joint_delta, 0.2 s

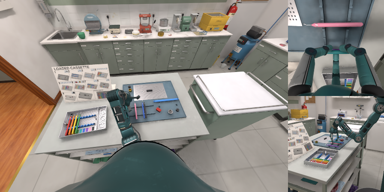R joints -26 24 112 -28 -104 -148, 485 143 72, 0 1 -100, -94 34 0, 20, tips 0 -19 153, 17 10 153, -13 8 154. Torso joints 664. Base. Camera 106 2 693, 63 2 -78, 3 -100 0

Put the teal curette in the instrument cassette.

R418519467469481563498t500500500i500500500m503498499 B500500500
